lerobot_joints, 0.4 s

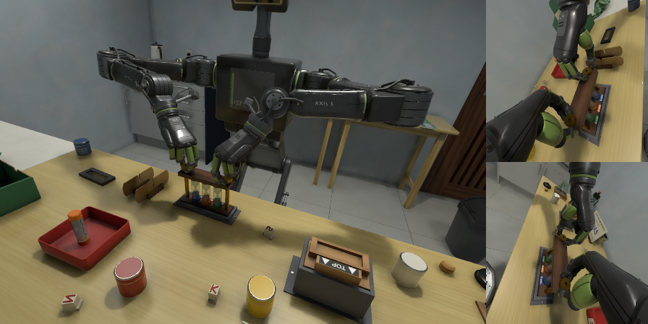R joints 97 46 -97 117 88 -50 9, 423 -64 131, 0 -1 -100, 44 90 -1, 18, tips 15 30 124, 24 62 125, 6 64 125, -10 40 59, -21 40 53. L joints 97 46 -97 123 71 -56 41, 426 71 130, -2 0 -100, -73 68 2, 18, tips 15 -31 124, 23 -66 125, 6 -62 124, -10 -43 56, -22 -42 51. Torso joints 363. Base. Camera 912 278 466, -83 -29 -48, -37 93 7
{"right_j1.pos": 96.9, "right_j2.pos": 45.8, "right_j3.pos": -96.8, "right_j4.pos": 117.0, "right_j5.pos": 87.7, "right_j6.pos": -50.0, "right_j7.pos": 9.5, "right_grip.pos": 19, "right_thumb_x.pos": 15.5, "right_thumb_y.pos": 29.6, "right_thumb_z.pos": 124.0, "right_index_x.pos": 23.8, "right_index_y.pos": 61.9, "right_index_z.pos": 124.9, "right_middle_x.pos": 6.2, "right_middle_y.pos": 63.7, "right_middle_z.pos": 125.0, "right_ring_x.pos": -9.8, "right_ring_y.pos": 39.7, "right_ring_z.pos": 58.9, "right_little_x.pos": -21.4, "right_little_y.pos": 40.0, "right_little_z.pos": 53.3, "left_j1.pos": 97.2, "left_j2.pos": 45.7, "left_j3.pos": -97.0, "left_j4.pos": 122.6, "left_j5.pos": 70.8, "left_j6.pos": -56.2, "left_j7.pos": 41.4, "left_grip.pos": 18, "left_thumb_x.pos": 14.6, "left_thumb_y.pos": -31.3, "left_thumb_z.pos": 123.8, "left_index_x.pos": 23.3, "left_index_y.pos": -65.7, "left_index_z.pos": 125.0, "left_middle_x.pos": 6.2, "left_middle_y.pos": -62.1, "left_middle_z.pos": 123.9, "left_ring_x.pos": -10.5, "left_ring_y.pos": -42.6, "left_ring_z.pos": 55.9, "left_little_x.pos": -21.9, "left_little_y.pos": -41.8, "left_little_z.pos": 51.2, "t1.pos": 362.7, "forward.pos": 0.0, "left.pos": 0.0, "turn_left.pos": 0.0}

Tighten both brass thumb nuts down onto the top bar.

{"right_j1.pos": 96.4, "right_j2.pos": 41.0, "right_j3.pos": -95.4, "right_j4.pos": 126.4, "right_j5.pos": 59.9, "right_j6.pos": -68.6, "right_j7.pos": 65.2, "right_grip.pos": 4, "right_thumb_x.pos": 17.0, "right_thumb_y.pos": 43.0, "right_thumb_z.pos": 120.4, "right_index_x.pos": 22.7, "right_index_y.pos": 56.7, "right_index_z.pos": 123.4, "right_middle_x.pos": 6.2, "right_middle_y.pos": 57.7, "right_middle_z.pos": 122.0, "right_ring_x.pos": -9.7, "right_ring_y.pos": 41.1, "right_ring_z.pos": 56.5, "right_little_x.pos": -21.3, "right_little_y.pos": 40.9, "right_little_z.pos": 52.0, "left_j1.pos": 93.0, "left_j2.pos": 45.2, "left_j3.pos": -92.3, "left_j4.pos": 109.3, "left_j5.pos": 104.0, "left_j6.pos": -53.7, "left_j7.pos": -18.8, "left_grip.pos": 3, "left_thumb_x.pos": 16.2, "left_thumb_y.pos": -42.5, "left_thumb_z.pos": 120.6, "left_index_x.pos": 22.4, "left_index_y.pos": -58.2, "left_index_z.pos": 123.0, "left_middle_x.pos": 6.1, "left_middle_y.pos": -59.2, "left_middle_z.pos": 122.8, "left_ring_x.pos": -10.7, "left_ring_y.pos": -42.7, "left_ring_z.pos": 55.7, "left_little_x.pos": -21.4, "left_little_y.pos": -41.5, "left_little_z.pos": 51.5, "t1.pos": 361.6, "forward.pos": -0.1, "left.pos": -0.1, "turn_left.pos": 0.0}
